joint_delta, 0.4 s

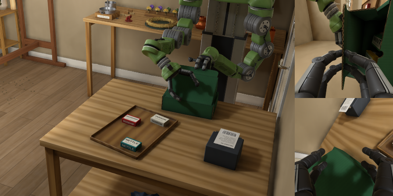R joints 0 54 35 16 86 -106 100, 739 1 124, 19 79 -58, 56 -57 -60, 86, tips 18 -51 147, 18 51 147, -18 51 146, -18 -50 147. L joints -41 -26 49 101 -46 -59 62, 559 5 160, 100 2 5, 5 1 -100, 0, tips 18 5 146, 18 -7 146, -18 -6 146, -18 6 145. Torso joints 555. Base. Camera 2108 322 808, -83 -31 -46, -37 93 5

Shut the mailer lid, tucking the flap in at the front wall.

R491446530522491516497487t500506500i500495500m500494500r500505500 L501500498500498503503500t500475484i500540469m500538473r500464474 B500500500
